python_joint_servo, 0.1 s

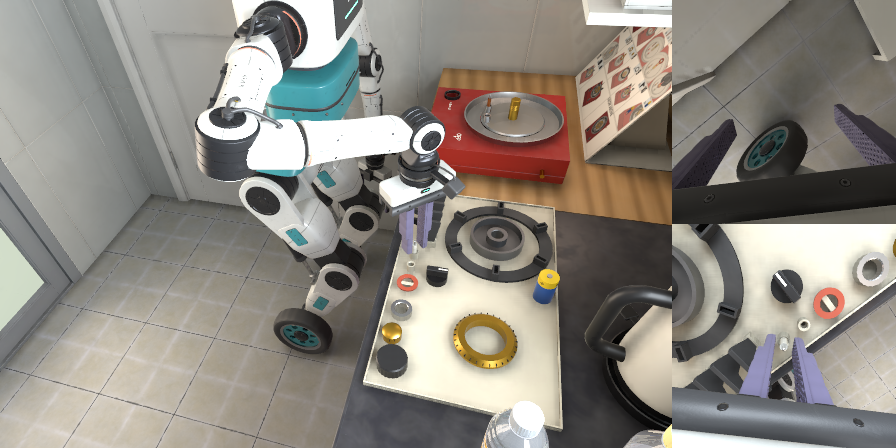R joints 97 79 -109 119 -95 79 -93, 366 -370 825, 0 0 -100, -73 -68 0, 23. L joints 7 20 -98 22 107 -5 52, 100 319 288, -2 -6 -100, 88 -48 1, 128. Torso joints 318. Base. Camera 463 -1016 1512, -27 67 -69, 95 30 -8
right.servo_j([1.687, 1.379, -1.901, 2.069, -1.658, 1.373, -1.621])
right.gripper.move(0.023)
left.servo_j([0.121, 0.344, -1.706, 0.391, 1.873, -0.095, 0.904])
left.gripper.move(0.128)
torso.move(0.318)
base.move(0.000, 0.000, 0.000)

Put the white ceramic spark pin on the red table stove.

right.servo_j([1.720, 1.375, -1.958, 2.068, -1.666, 1.345, -1.618])
left.servo_j([0.119, 0.343, -1.698, 0.388, 1.875, -0.096, 0.895])
